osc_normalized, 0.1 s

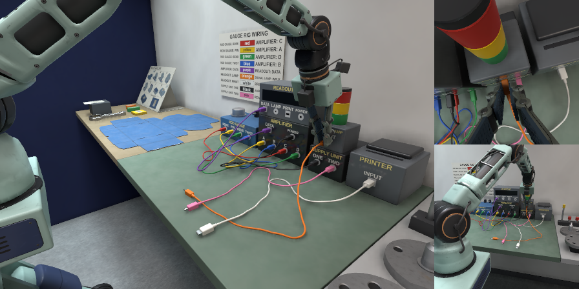R 739 -172 128, 40 1 -92, 0 -100 -2, 12. Base. Camera 131 -537 355, 54 77 -35, 81 -58 -3

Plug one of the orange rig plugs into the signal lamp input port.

[0.015, -0.001, 0.000, 0.000, 0.000, 0.000, 1.00, 0.000, 0.000, 0.000]
